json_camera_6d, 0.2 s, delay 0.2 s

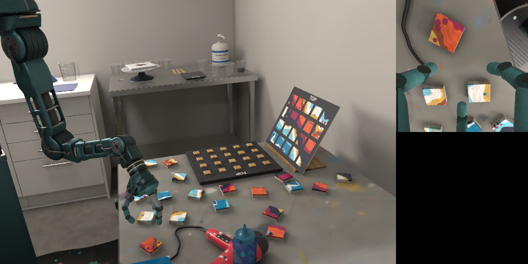R -162 270 1072, 11 94 33, -71 -16 69, 89, tips 0 -53 152, 46 26 152, -45 26 152. Base. Camera 705, -6 -93 -37
{"arm": {"position": [-0.162, 0.270, 1.072], "rotation": [-0.698, 0.312, -0.645, -0.707, -0.156, 0.690], "gripper": 0.089, "thumb": [0.000, -0.053, 0.152], "index": [0.046, 0.026, 0.152], "middle": [-0.045, 0.026, 0.152]}, "base": [0.000, 0.000, 0.000]}

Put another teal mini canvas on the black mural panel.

{"arm": {"position": [-0.154, 0.298, 1.000], "rotation": [-0.818, 0.257, -0.514, -0.572, -0.274, 0.773], "gripper": 0.089, "thumb": [0.000, -0.053, 0.152], "index": [0.045, 0.026, 0.153], "middle": [-0.045, 0.026, 0.153]}, "base": [0.000, 0.000, 0.000]}
